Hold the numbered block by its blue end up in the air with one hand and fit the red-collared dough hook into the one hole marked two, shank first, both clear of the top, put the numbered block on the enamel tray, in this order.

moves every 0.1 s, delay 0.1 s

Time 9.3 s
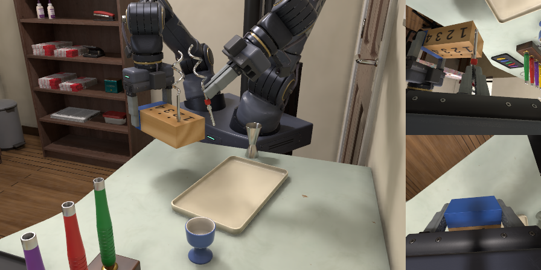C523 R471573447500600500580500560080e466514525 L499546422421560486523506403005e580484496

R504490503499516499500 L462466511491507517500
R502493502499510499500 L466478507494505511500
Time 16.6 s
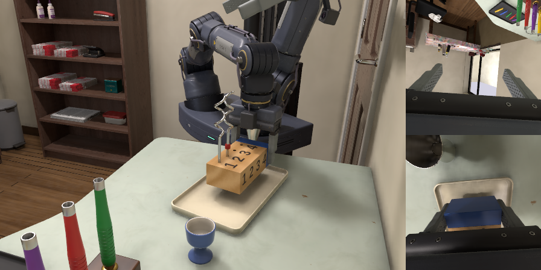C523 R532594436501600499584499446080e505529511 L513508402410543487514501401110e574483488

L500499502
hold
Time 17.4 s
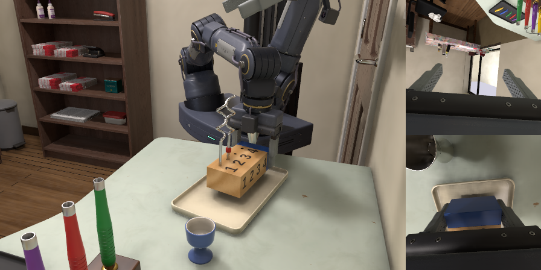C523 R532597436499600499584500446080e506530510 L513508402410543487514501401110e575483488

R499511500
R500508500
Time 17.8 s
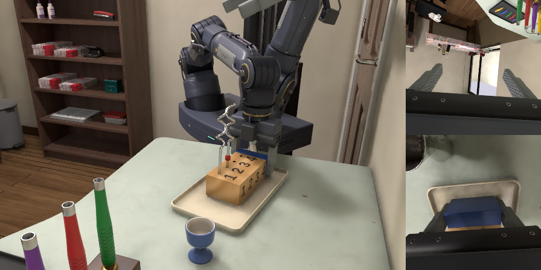C523 R531601435499600499584501446080e506532509 L513508402410543487514501401110e575483488

hold
hold
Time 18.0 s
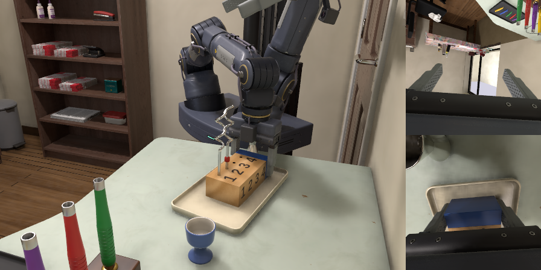C523 R531601435499600499584500446094e506532509 L513508402410543487514501401110e574483488

hold
hold
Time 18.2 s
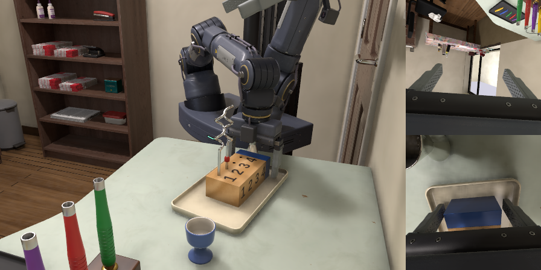C523 R531601435498600499584501446104e506532509 L513508402410543487514501401110e574483488

R500499502
hold
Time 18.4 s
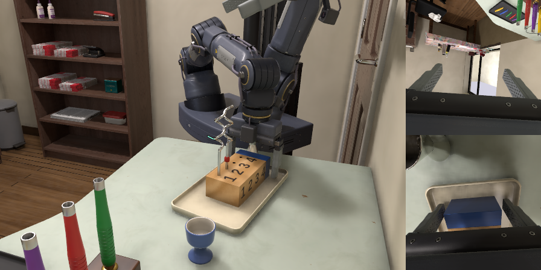C523 R531601435498600499584501446104e506532509 L513508402410543487514501401110e574483488

hold
hold
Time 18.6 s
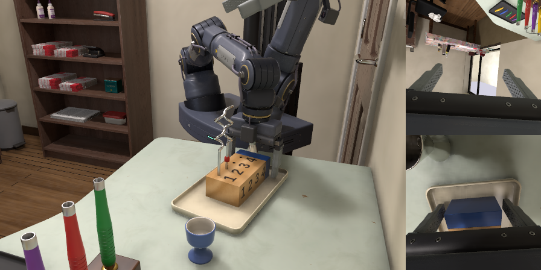C523 R531601435498600499584501446104e506532509 L513508402410543487514501401110e574483488

R501496502
R501491502
R502483504
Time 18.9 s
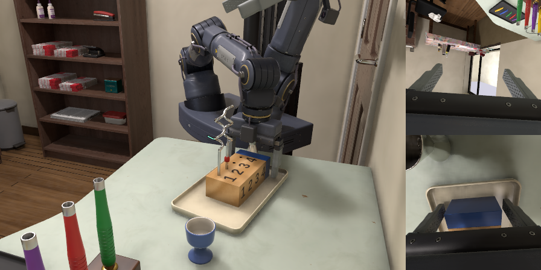C523 R532600435498600499584501446104e506531510 L513508402410543487514501401110e574483488

R503477506
R505468508
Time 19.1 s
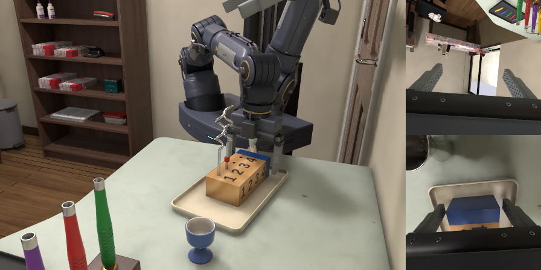C523 R532597436498600498584501446104e507529511 L513508402410543487514501401110e574483488

R506462510
R508462512
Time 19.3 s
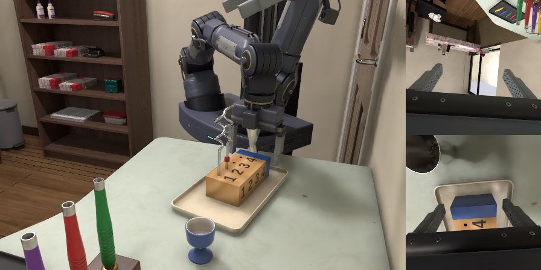C523 R533590437498600498584501446104e507525513 L513508402410543487514501401110e574483488

R507467512e501488507
R506475510
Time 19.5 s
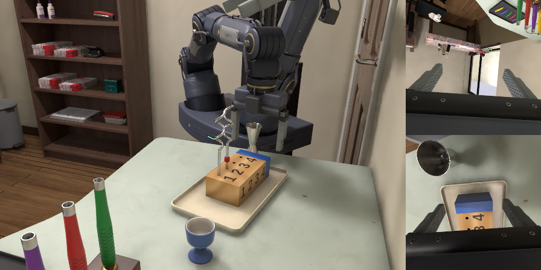C523 R535582440498600498584501446104e507522514 L513508402410542487514501401110e574483488

R503483507
R502492505
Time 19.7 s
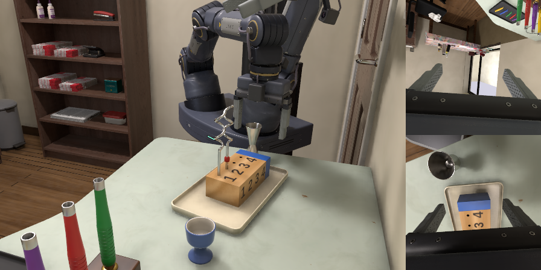C523 R535577441498600498584501446104e507520515 L513508402410542487514501401110e574483488

hold
hold
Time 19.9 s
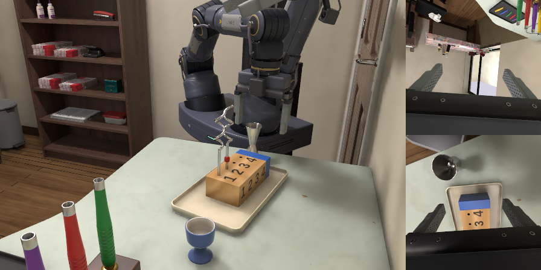C523 R536576442498600498584501446104e507520515 L513508402410543487514501401110e574483488

R500499501
hold
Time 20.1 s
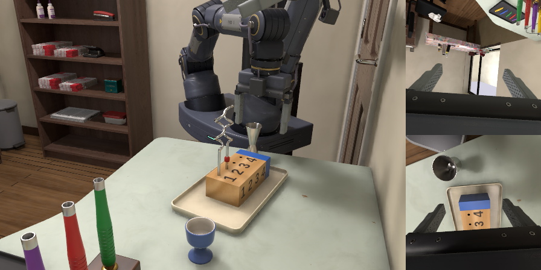C523 R536576442498600499584501446104e507520515 L513508402410543487514501401110e574483488

hold
hold
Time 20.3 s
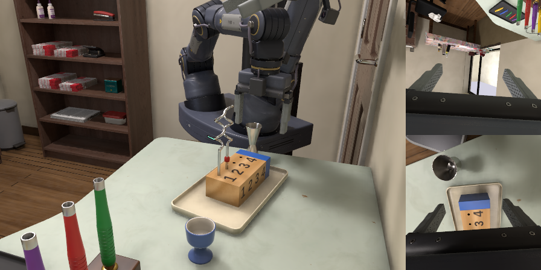C523 R536576442498600499584501446104e507520515 L513508402410543487514501401110e574483488

hold
hold
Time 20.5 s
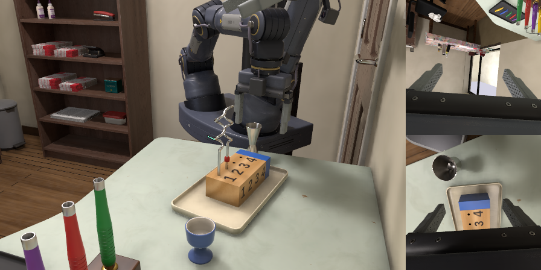C523 R536576442498600499584501446104e507520515 L513508402410543487514501401110e574483488

hold
hold
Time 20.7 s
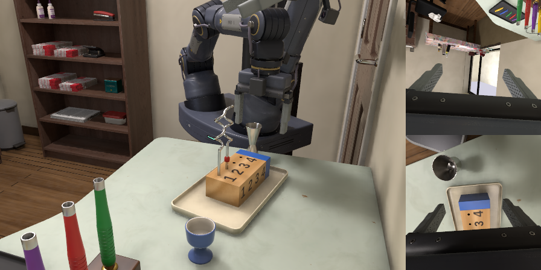C523 R536576442498600499584501446104e507520515 L513508402410543487514501401110e574483488

done
